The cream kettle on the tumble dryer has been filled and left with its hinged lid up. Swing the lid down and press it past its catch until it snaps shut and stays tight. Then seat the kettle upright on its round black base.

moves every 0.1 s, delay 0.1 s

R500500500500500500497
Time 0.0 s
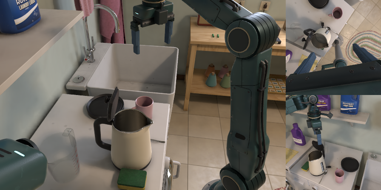C537 R507581421500600500581500559110

R497502499500499500500
R493504497500496500486
R485510493500491500500
R477515489500487500488
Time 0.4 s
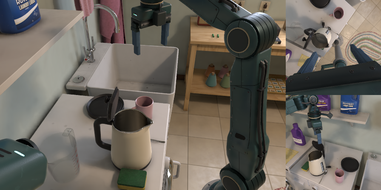C537 R504583419500600500577500564096

R469520486500483500500
R464523484500480500488
R463524483500479500500
R462525483500478500488
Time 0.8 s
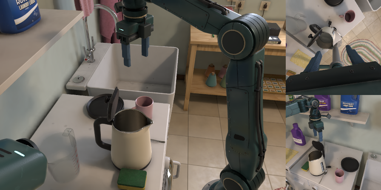C537 R490592413500600500558500582072

R462524483500478500500
R462525483500479500489
R464524483500480500500
R467522485500481500497
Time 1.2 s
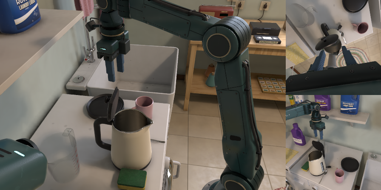C537 R475602406500600500531500595049

R474517488501485500500
R481512492501490501500
R491506496500495501500
R496502499
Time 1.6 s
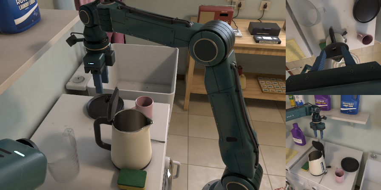C537 R467607403500600500515500599046

R499500500500499500500
hold
hold
hold
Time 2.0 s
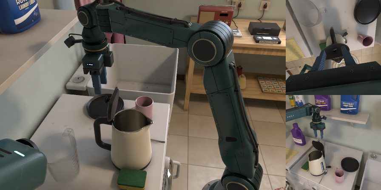C537 R466607402500600500514500599046

R502505500
R504511499
R510516498
R517517497
R525515496
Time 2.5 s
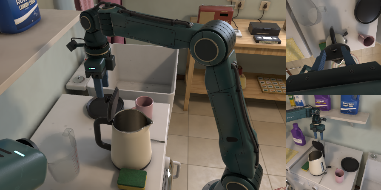C537 R469612402500600500515500599046

R530511495
R532511495500501500500
R530515495
R527520496
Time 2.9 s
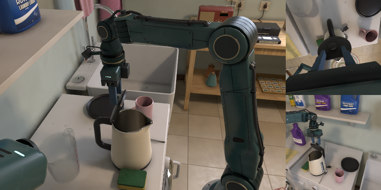C537 R481617400500600500515500599046

R524523496
R520526497
R516528498
R511525499
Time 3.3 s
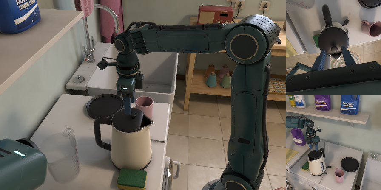C537 R490627399500600500515500599046

R506521499
R504517499
R503513499
hold
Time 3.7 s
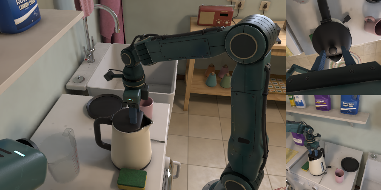C537 R493635398500600500515500599046

R500502500
hold
hold
R499496500
R495490501
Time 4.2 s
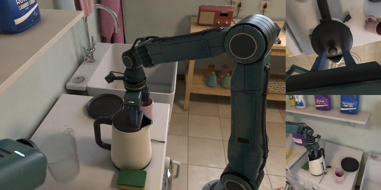C537 R493635398500600500515500599046

R482487503500500498500
R468489505499500496500
R455494507499500494500
R450500508499500494500
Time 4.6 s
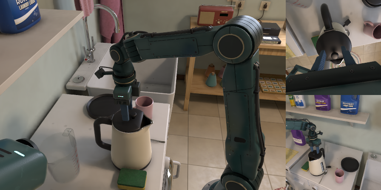C537 R482631400505600499515500599046

R454513507499500493500
R464525505499500493500
R481537502499500493500
R496542501499499494500
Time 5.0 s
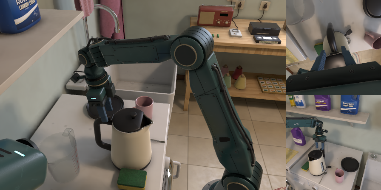C537 R467640402515599498515500599046

R506541500
R507534499500500498500
R505525499
R503517499
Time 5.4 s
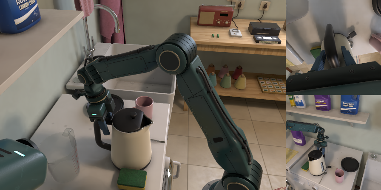C537 R469654402519598497515500599046

R502508500
R501503500
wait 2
R500500500500500500460
R500500500500500500460
R500500500500500500460
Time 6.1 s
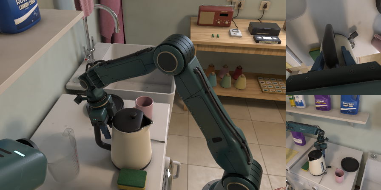C537 R470656402519598497515500599046

hold
R500500500500500500466
hold
R500497500
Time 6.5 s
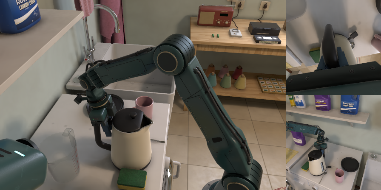C537 R470656402519598497515500599024

R500494500
R500486500500500499500
R500476500500500498500
R501472500
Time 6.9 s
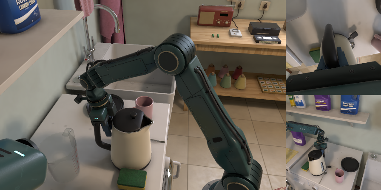C537 R469654402517598497515500599024

R500474500499500495500
R500483499
hold
R501496499
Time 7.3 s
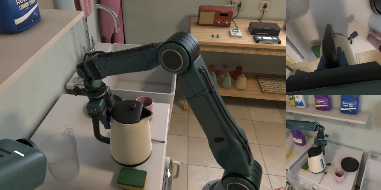C537 R469646402520598497515500599024

hold
R501496500500500496500
hold
R500496500499500496500
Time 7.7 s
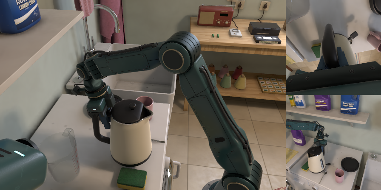C537 R470646402520598497515500599024

hold
hold
hold
hold
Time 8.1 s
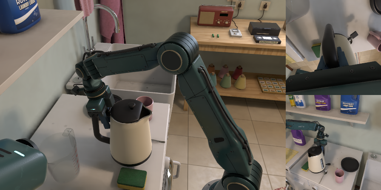C537 R469646402520598496515500599024

R502497499
R503497499500500496500
hold
hold
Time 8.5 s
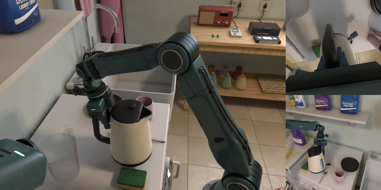C537 R470646402521598497515500599024

hold
R501497499500498497500
R501497497500495497500
R500496493499490497500
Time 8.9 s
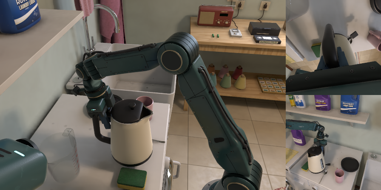C537 R470647402521598498513500599024

R500496491499486497500
R500496489499481497500
R499496488499478498500
R496496491499475498500
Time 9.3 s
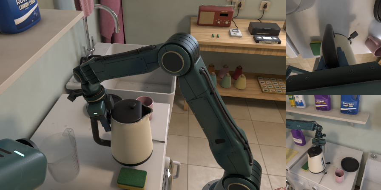C537 R469647398521598502491500600024

R490497497500474498500
R485497506500473497500
R481496514499473498500
R478496523499473498500
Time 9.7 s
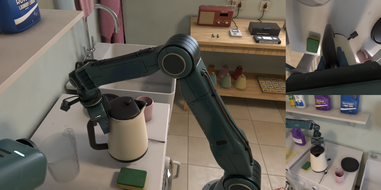C537 R465647398520598509455501589024

R477496531500473499500
R480497536502473498500
R483497538501473499500
R487497542501473498500
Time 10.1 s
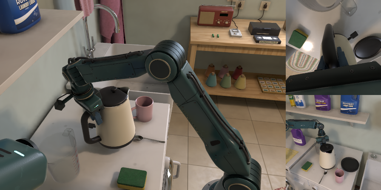C537 R456647410514598514424502565024

R491496546502473499500
R495496548502474499500
R498496550502473499500
R502496551503474499500
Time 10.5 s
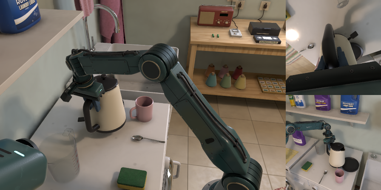C537 R453647429508598516405503531024

R504495549503475500500
R506495543503479500500
R505497535503483499500
R504499524503489499500
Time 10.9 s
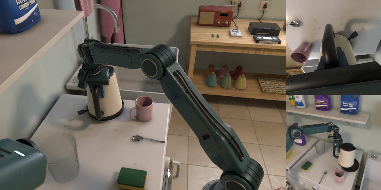C537 R454647447502599517400502498024

R502501516503493500500
R500502508
R500503503
R500504500
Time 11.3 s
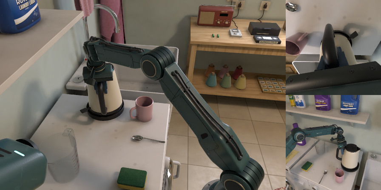C537 R455649453501599517401503489024

R500504499
R499502500504500502500
R500502499502500501500
hold
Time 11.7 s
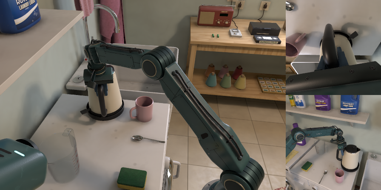C537 R455652453499598519401501489024

R501500500
hold
hold
R500496500
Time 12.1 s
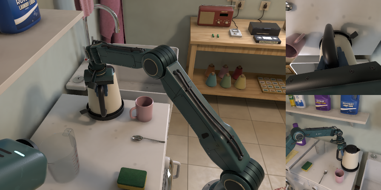C537 R455652453498598519401500489024

hold
R500496499501500498500
hold
R500496500500500498500
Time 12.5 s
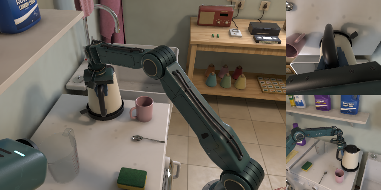C537 R455652453499598519401501489024

hold
hold
hold
R501497499
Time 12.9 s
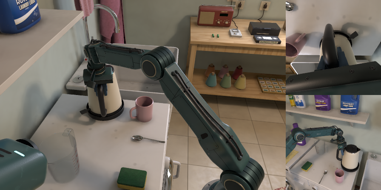C537 R455652453500598518401502489024

R501502500501500501536
R501504500501500502500
R501504500
hold
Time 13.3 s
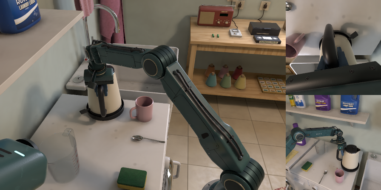C537 R455652453498598519401500489024

hold
hold
R500501500
R500501500
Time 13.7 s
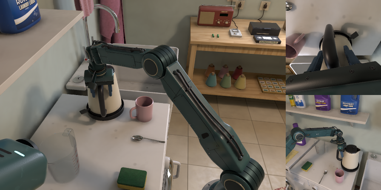C537 R455653453498598519401500489060

hold
R500500499
R501498498
R501496496
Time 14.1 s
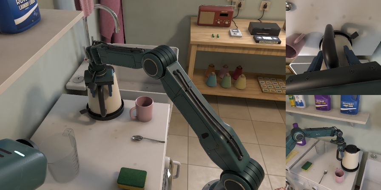C537 R455653453498598519401500489060

R501494494
R501491491
R501485486
R502478480
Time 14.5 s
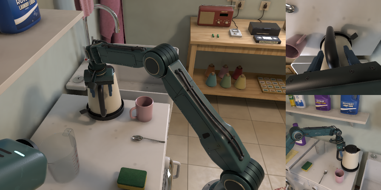C537 R456650450498598519401500489060

R503473474
R504469470
R503470469
R503472471500500500500
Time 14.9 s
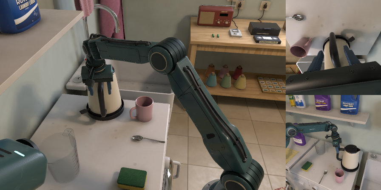C537 R457639439498598519401500489060

R503479477
R502486485
R501493492
R500497497
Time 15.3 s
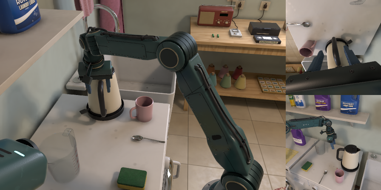C537 R458631431498598519401500489060

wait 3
R500500500
R499500500
hold
R499500500
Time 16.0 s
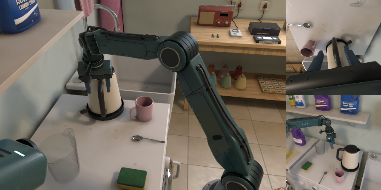C537 R458631431498598519401500489060

hold
hold
hold
hold
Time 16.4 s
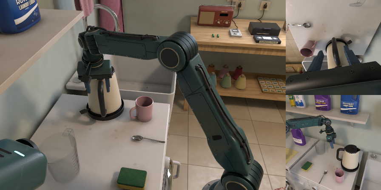C537 R457630431498598519401500489060

hold
hold
hold
hold
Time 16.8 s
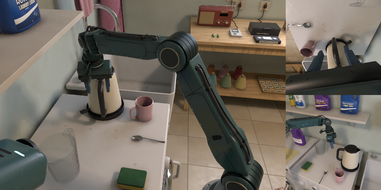C537 R457631431498598519401500489060

done
